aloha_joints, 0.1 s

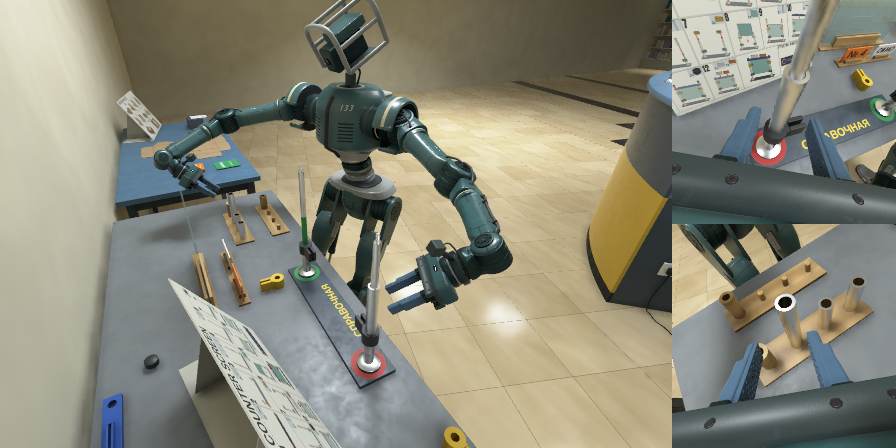R joints 75 50 -92 53 128 -108 50, 433 -342 145, -54 56 -63, 72 69 -1, 48. L joints 64 61 -49 32 124 -85 92, 547 543 225, 51 -64 -57, -78 -63 1, 48. Torso joints 422. Base. Camera 1015 795 721, -64 -56 -52, -66 75 0
[1.119, 1.069, -0.855, 0.551, 2.156, -1.488, 1.612, 0.44, 1.309, 0.874, -1.603, 0.930, 2.240, -1.884, 0.878, 0.44, 0.422, 0.000, 0.000, 0.000]

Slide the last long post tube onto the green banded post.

[1.118, 1.069, -0.854, 0.551, 2.156, -1.488, 1.612, 0.44, 1.228, 0.847, -1.582, 0.813, 2.308, -1.883, 0.860, 0.44, 0.422, 0.000, 0.000, 0.000]
